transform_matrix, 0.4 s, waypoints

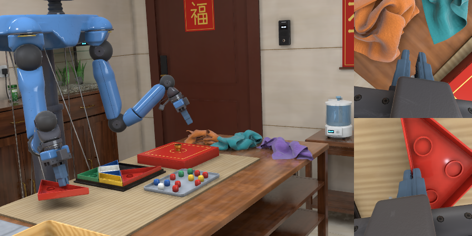R 448 -412 898, 25 1 -97, 2 -100 0, 3. L 414 454 952, 35 26 -90, 55 -83 -2, 13. Base. Camera 1698 -1468 1386, -57 80 -18, 82 57 -6
right matrix: 0.968 0.024 0.249 0.448 0.022 -1.000 0.010 -0.412 0.249 -0.004 -0.968 0.898; gripper: 0.003
left matrix: 0.755 0.552 0.354 0.414 0.489 -0.834 0.257 0.454 0.438 -0.021 -0.899 0.952; gripper: 0.013
base: 0.000 0.000 0.000

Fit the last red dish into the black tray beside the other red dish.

right matrix: 0.969 0.015 0.248 0.447 0.014 -1.000 0.005 -0.249 0.248 -0.001 -0.969 0.906; gripper: 0.000
left matrix: 0.755 0.552 0.355 0.414 0.489 -0.834 0.257 0.454 0.437 -0.020 -0.899 0.952; gripper: 0.014
